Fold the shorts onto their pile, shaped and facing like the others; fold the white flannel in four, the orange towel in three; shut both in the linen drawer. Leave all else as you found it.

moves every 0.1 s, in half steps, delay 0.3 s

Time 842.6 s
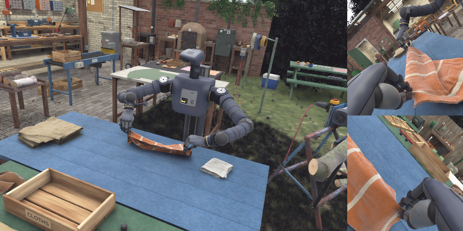C523 R444689608500599487497487401000t513538624i522554627m503553628r487547622l472549609e418667712 L534691568456588517583547470000t515457624i522445627m504458623r488453622l473451609e625664610

R486530471500510500500 L484534464
R492522477499508502500 L488528472500502500500
R494516484499506502500 L493520478
R497510491500504500500 L495512489
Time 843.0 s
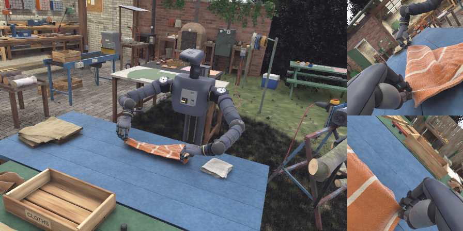C523 R441697601499599486488486402000t513538624i522554627m503553628r487547622l472549609e421671707 L529700559456588517582547469000t515457624i522445627m504458623r488453622l473451609e612665606

hold
L500498500498500499500
hold
hold
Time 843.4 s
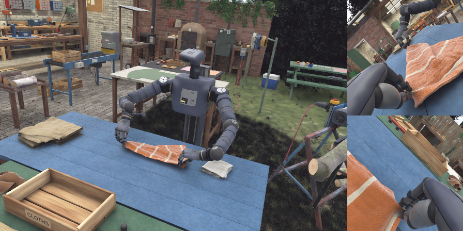C523 R440701597498599486484486402000t513538624i522553627m503553628r487547622l472549609e423673704 L528704555456588518582547468000t515456624i522444627m504458623r488453622l473451609e601665605

hold
R499500502 L500500500
L498500499
L498500499
hold
